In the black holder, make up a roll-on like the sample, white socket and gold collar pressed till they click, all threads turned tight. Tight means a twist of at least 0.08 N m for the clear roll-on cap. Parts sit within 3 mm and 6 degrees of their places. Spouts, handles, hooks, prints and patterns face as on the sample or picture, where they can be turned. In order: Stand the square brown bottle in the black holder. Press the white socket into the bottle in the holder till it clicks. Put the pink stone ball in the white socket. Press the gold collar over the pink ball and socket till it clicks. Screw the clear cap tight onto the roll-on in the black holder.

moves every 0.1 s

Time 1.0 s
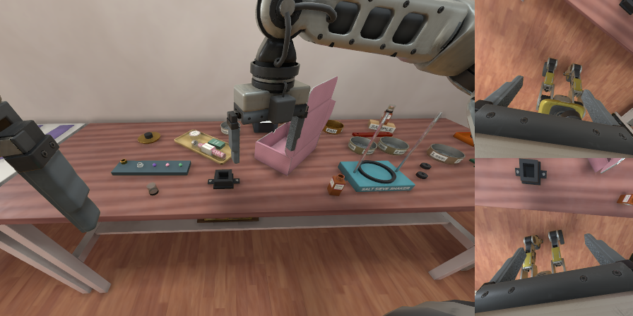C537 R514551321500600500594500534110e585507314 L454535269500600500594500534110e390491236

hold
B502500496
B507500484
B515500469
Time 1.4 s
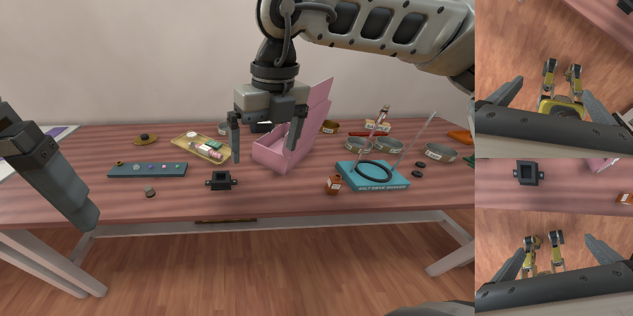C537 R514551321500600500594500534110e585507314 L454535269500600500594500534110e390491236

B522499455
R501501501 B527498443
L501500501 B531498434
B534498429
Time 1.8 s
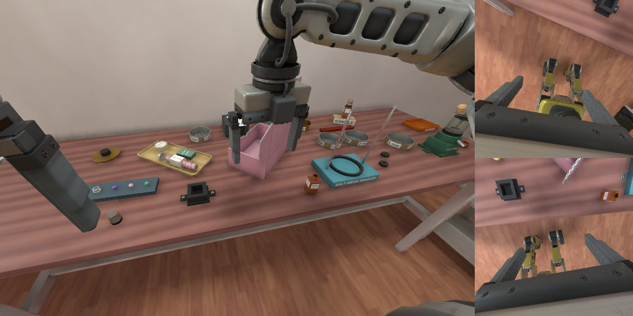C537 R514551321500600500594500534110e583507314 L454535269500600500594500534110e390491231

B534498428
B533498431
B530498436
B525498445
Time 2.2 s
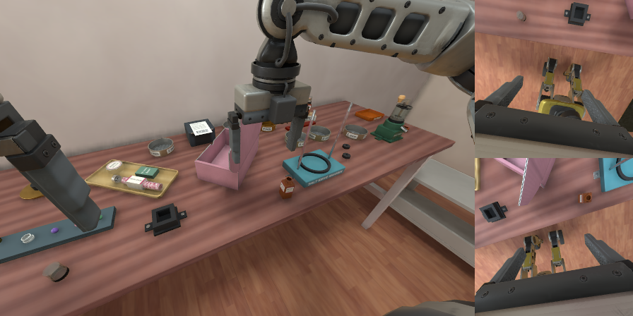C538 R514551321500600500594500534110e584507314 L454535269500600500594500534110e391491232

B520499457
B513500472
B506500487
R499499499 L499500499
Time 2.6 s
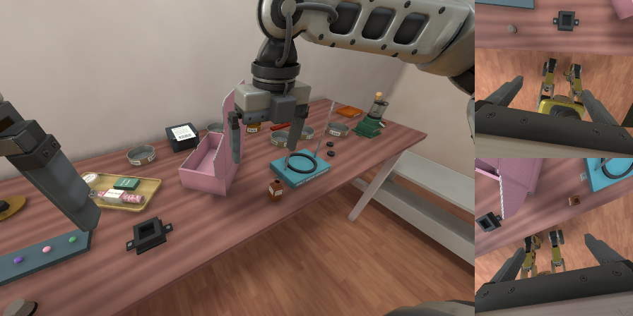C538 R514551321500600500594500534110e585507313 L454535269500600500594500534110e390491236

hold
hold
L500500500
hold
hold
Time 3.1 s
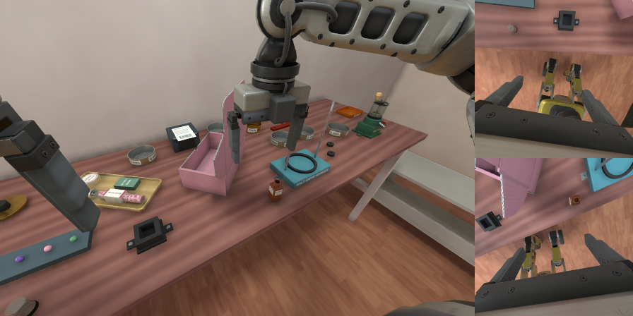C537 R514551321500600500594500534110e585507314 L454535269500600500594500534110e390491236

R502504503500500500460
R506510507500500500460
R511519513500500500467
R515526519
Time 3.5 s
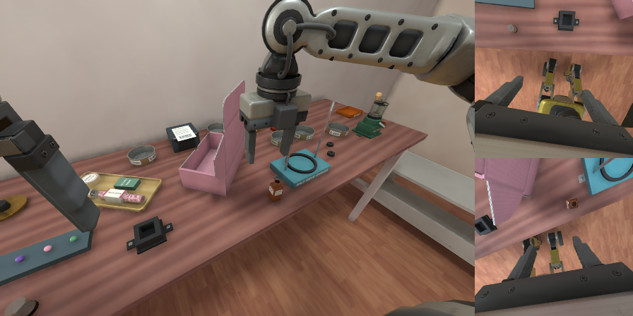C537 R517557325500600500594500534059e587510314 L454535269500600500594500534110e390491236

R519533524500501500500
R521537527
R521538527
R520537525e511514496
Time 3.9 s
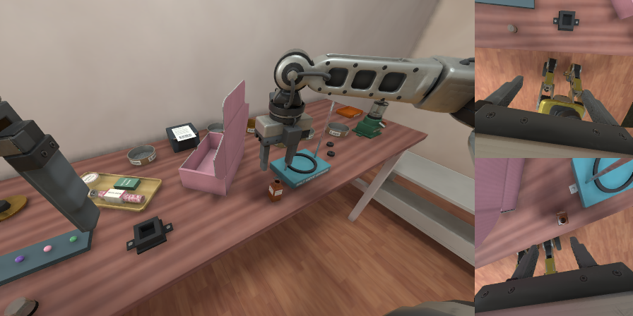C537 R526573337500600500594500533060e593519312 L454535269500600500594500534110e390491236

R516536520500501500500
R512533515
R507525509
R503516504
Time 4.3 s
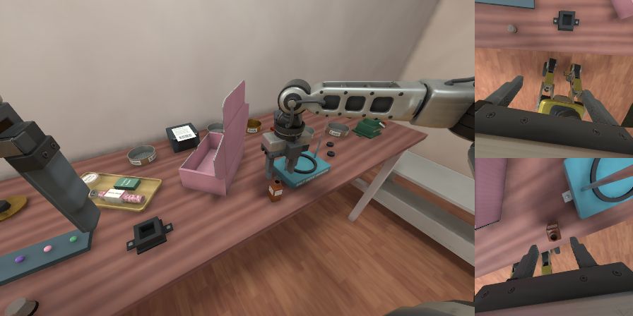C537 R531585343500600499595500532060e596524312 L454535269500600500594500534110e390491236

R501507501
hold
R500500500
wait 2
R499504500500499500500
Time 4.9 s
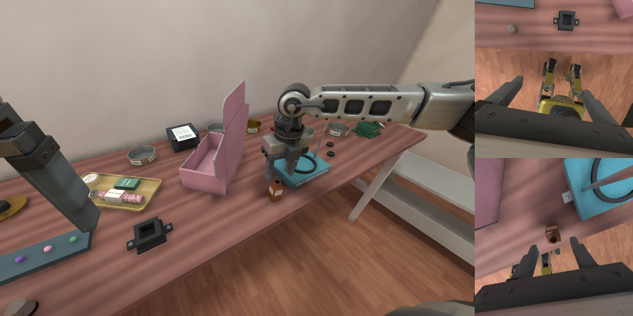C537 R531587343500600500595500532060e596525312 L454535269500600500594500534110e390491236

R499510500500498500500
R499518500500498500500
R499524500500498500500
R500526500
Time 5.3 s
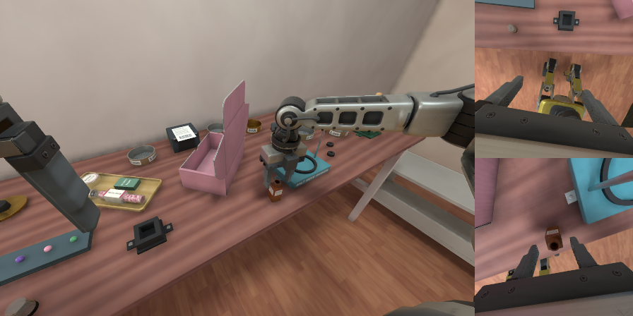C537 R530594343500600500594500535060e595527313 L454535269500600500594500534110e390491236

R500525500
R500519500
R500513500
R500507500
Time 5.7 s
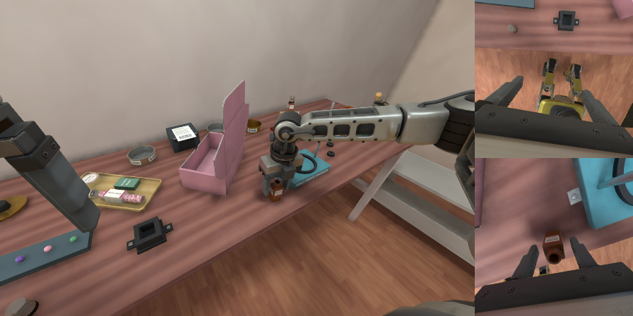C537 R530603343500600500594500535060e594531313 L454535269500600500594500534110e390491236

R500502500
hold
R500499500500500500460
R500499500500500500460
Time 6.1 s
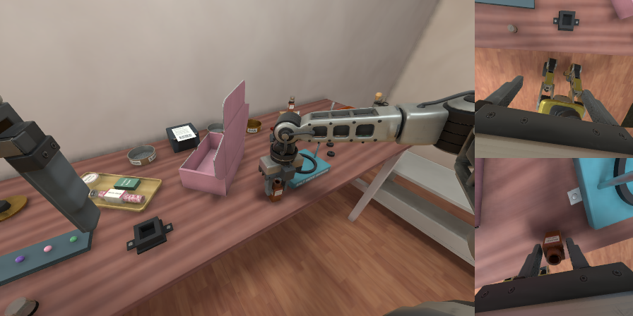C537 R530603343500600500594500535045e594531313 L454535269500600500594500534110e390491236

R500500500500500500460
R500500500500500500490
R500500500500500500490
R500500500500500500490
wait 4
R500494500
R500485500
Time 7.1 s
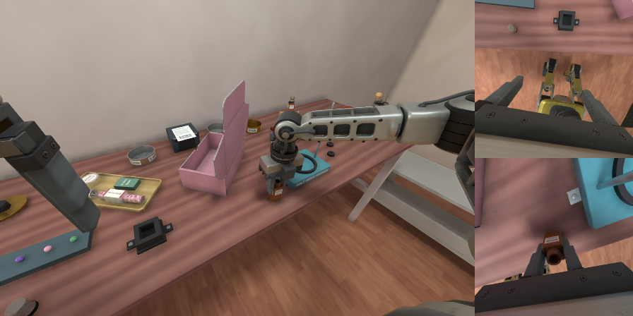C537 R530601343500600500594500535032e594530313 L454535269500600500594500534110e390491236

R499472500e502488498
R497461498e501484498
R488457491500499500500e495481501
R478460484
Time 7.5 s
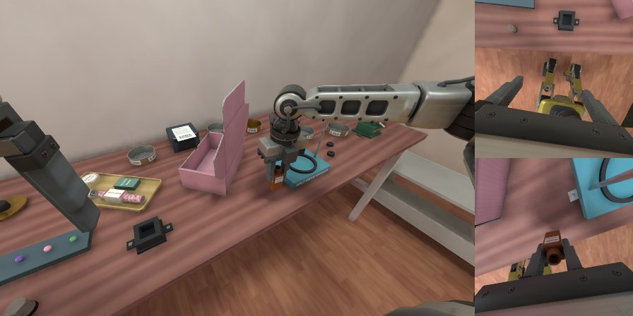C537 R527585340500600500593500536032e594524313 L454535269500600500594500534110e390491236

R467471477500498500500
R460483471500498500500
R457491469500498500500
R455493470500498500500
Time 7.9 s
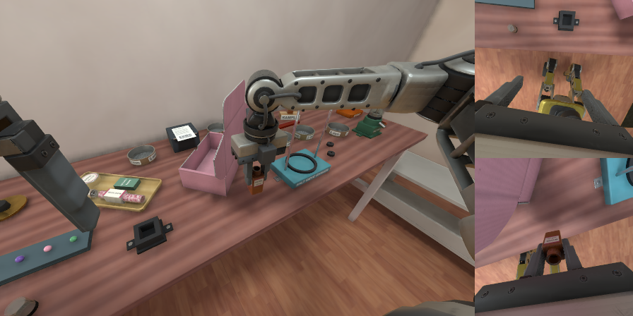C537 R510577328500600500592500538032e583519318 L454535269500600500594500534110e390491236

R454493471500497500500e457490514
R453492473e455488511
R452493475500498501500e452490508
R451496478500497501500e451495506
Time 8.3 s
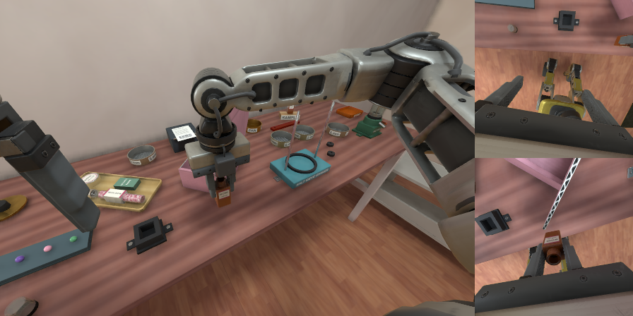C537 R492575318500600501591499541032e564514323 L454535269500600500594500534110e390491236

R449501483499497500500e448498503
R448507488499498500500e447502500
R448511493500498501500e447505496
R448512496501497501500
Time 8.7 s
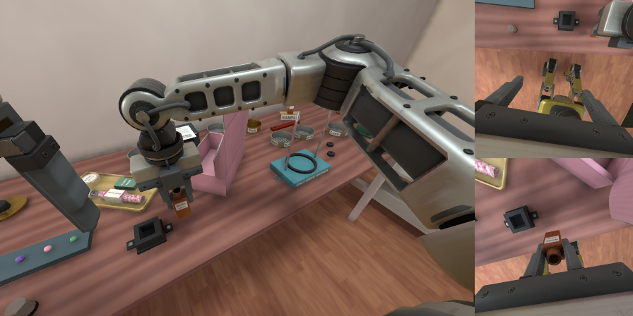C537 R467578311501600500589500545032e540515323 L454535269500600500594500534110e390491236

R447512498501497501500
R448512499500497501500
R455517499500497501500
R466521500
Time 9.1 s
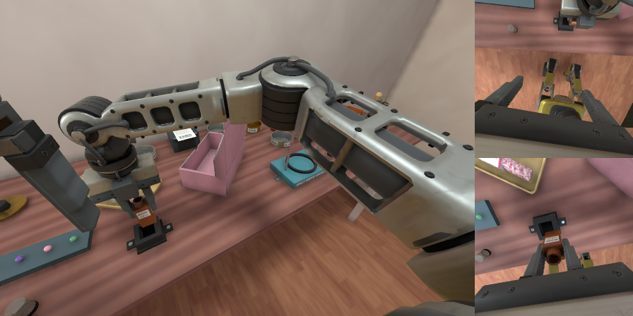C537 R446584310500600499587500549032e519521317 L454535269500600500594500534110e390491236

R481520501501499500500
R493516502
R499509501
R500503501
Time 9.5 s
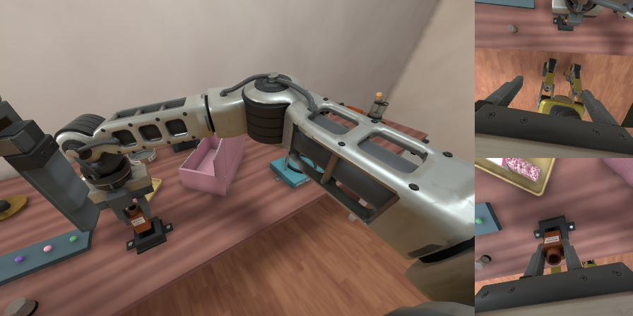C537 R443590310500600500587500549032e514525315 L454535269500600500594500534110e390491236

hold
hold
R501504501
R501508501
R501510500500499500500
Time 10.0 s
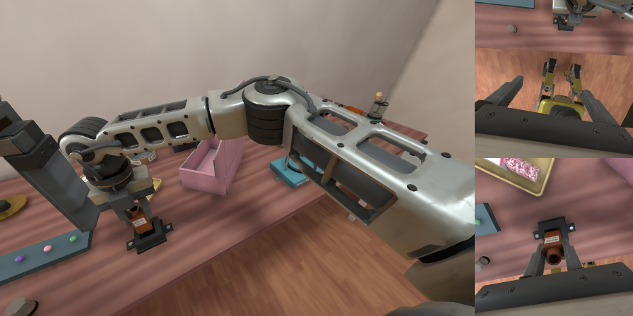C537 R443592311500600500587500549032e514526315 L454535269500600500594500534110e390491236

R501512500
R501514500
R500515500
R500514500
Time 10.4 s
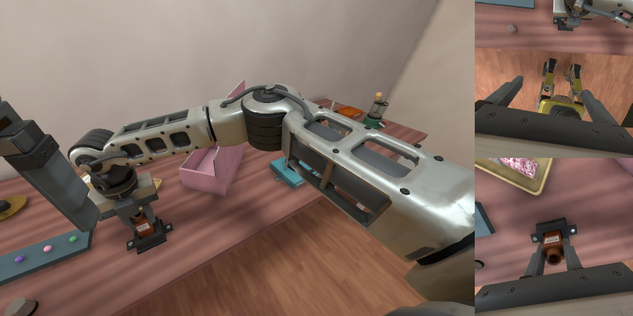C537 R443597310500600500587500550032e514529315 L454535269500600500594500534110e390491236

R500511500
R500506500
hold
hold
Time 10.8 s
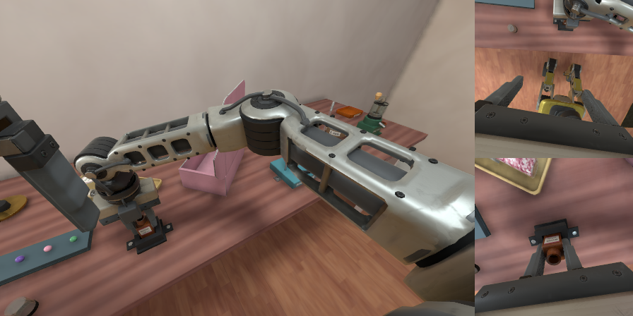C537 R443600310500600500587500550032e513531315 L454535269500600500594500534110e390491236

R500501500500500500512 L495503501500499500460
R500500500 L488507503500498500460
R500495500 L476513505500497500460
R500488500 L466519507500495500463
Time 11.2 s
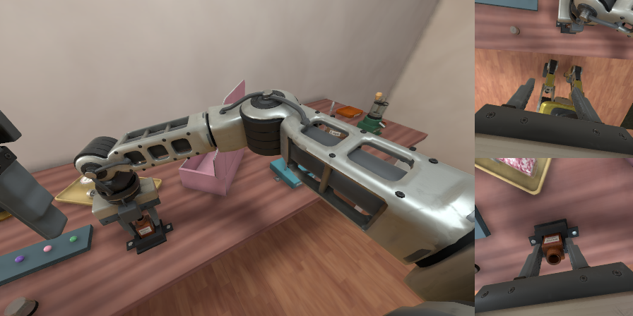C537 R443600310500600500587500550044e514530315 L448538270500600500593500536068e387495234

R500477500 L459523509500493500500
R502467500 L456525510500493500500e482527477
R508463499 L454526510500493500500
R516465497 L454526510500493501500
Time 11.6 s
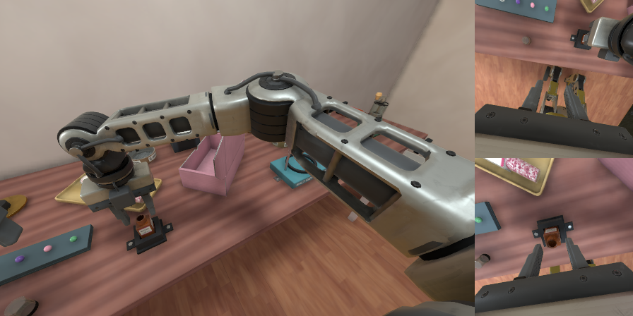C537 R444589310500600500587500550044e516523316 L432547274501600500590500544040e379507224

R530475494 L454525510500493501500
R543485491 L454525510500493501500
R549489490 L454525510500493500500
R549491490499500500500e545487510 L454526511500493500500
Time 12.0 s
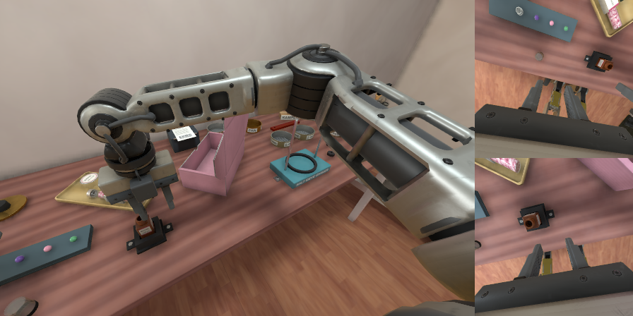C537 R458579308500600501587500550044e532517321 L412559278500600499585500553040e375518216

R549491490 L453526511501493501500
R549491490 L453525511501493501500
R550491490 L454525511500493501500e499506495
R549491490 L454526511500492501500
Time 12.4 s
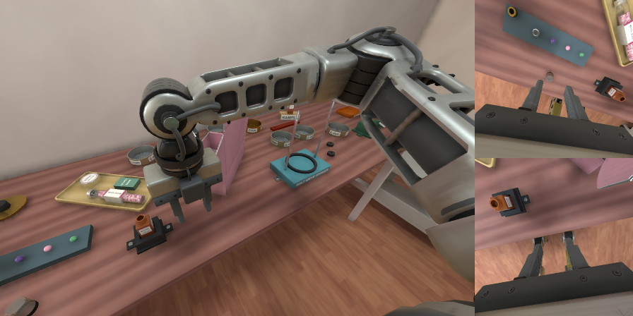C537 R479575303499600500587501550044e551513323 L392570282501600499578500562040e374523212

R545492491 L454525511501492501500
R538493492 L455526511501493500500
R527495494 L460529510501494500500
R517497497 L467532509501495501500
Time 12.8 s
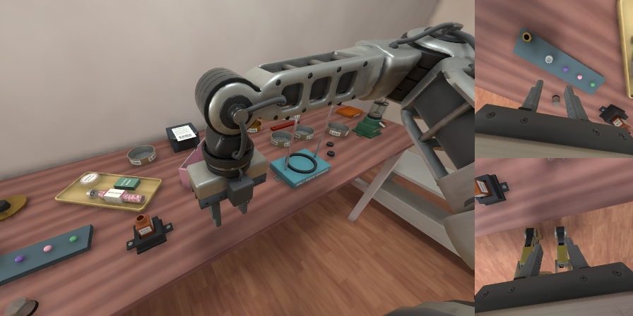C537 R498571300499600500587501550044e567512322 L371583286501600499570500571040e374525214

R508499499 L477535506500497501500
L487535504500498500500
L494527503
L498517502
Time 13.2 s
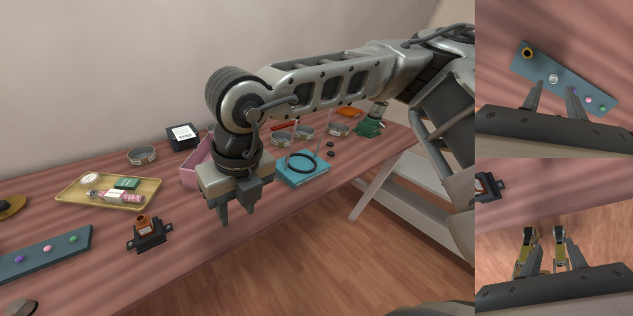C537 R501571299500600500587500550044e569512321 L364596288501600499568500573040e374528218

L500508501501500501500
hold
hold
hold
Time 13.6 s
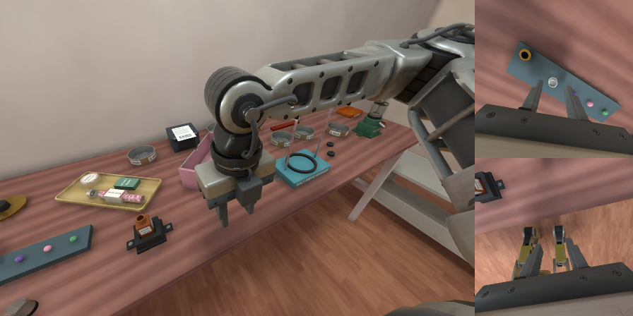C537 R500571299500600500587500550044e569512321 L364599288500600500568500573040e374529218

L500503500
L500506499
L500511498e500500503
L501513499e500500502
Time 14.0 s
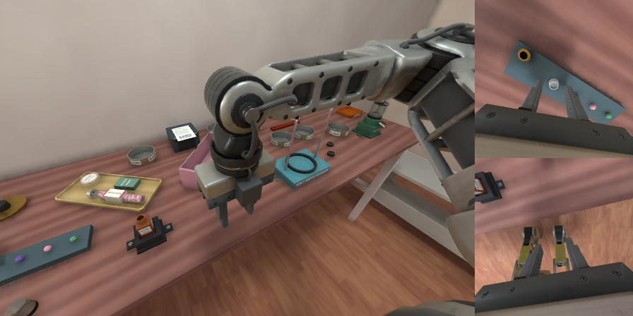C537 R500571299500600500587500550044e569512321 L364603287500600500568500573040e374529218

L501511500e500501502
L500508500
L500504500
hold
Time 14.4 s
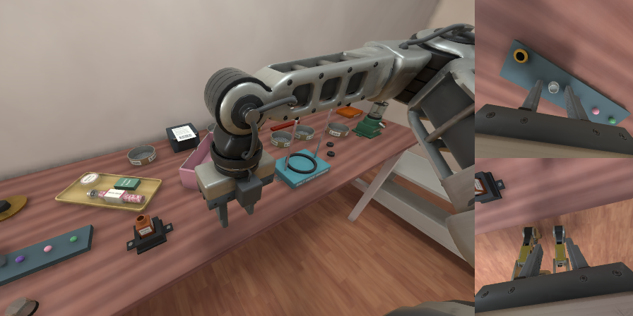C537 R500571299500600500587500550044e569512321 L364606288500600500568500573040e374530219

L500500500
L500500500500500500460
hold
hold
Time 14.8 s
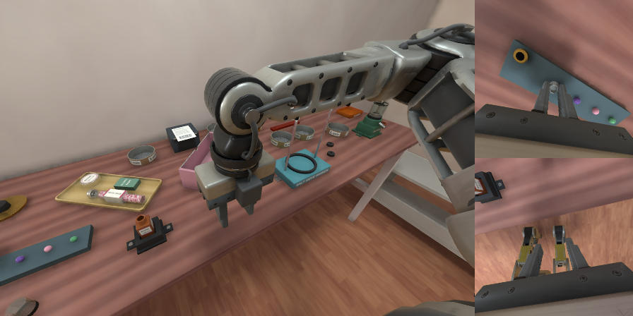C537 R500571299500600500587500550044e569512321 L364606288500600500568500573016e374530219

hold
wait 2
L500494500
L500487500
L500476500
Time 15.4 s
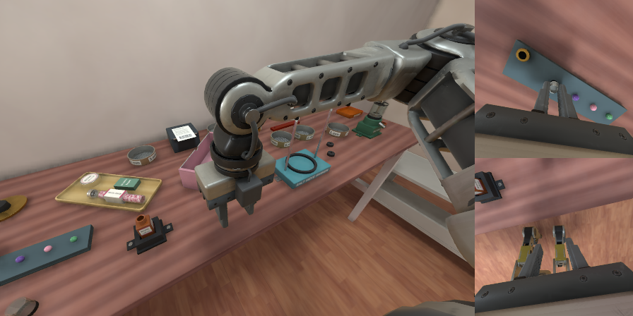C537 R500571299500600500587500550044e569512321 L364602287500600500568500573016e374529218

L503466501
L512461503
L523462506
L535473510
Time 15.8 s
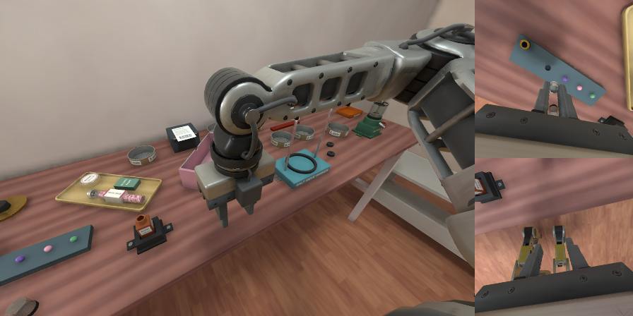C537 R500571299500600500587500550044e569512321 L371586290500600500568500574016e374526217

L545485514e502490514
L549493515e503490519
L549496514e504491522
L549497514
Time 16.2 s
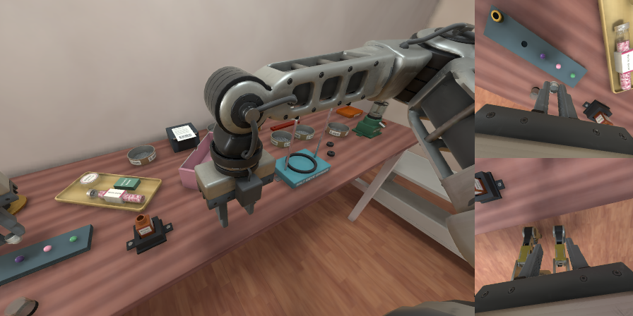C537 R500571299500600500587500550044e569512321 L392583296499600500568501574016e375522224

L550497514
L550497514
L549496515
L549496515e513489532
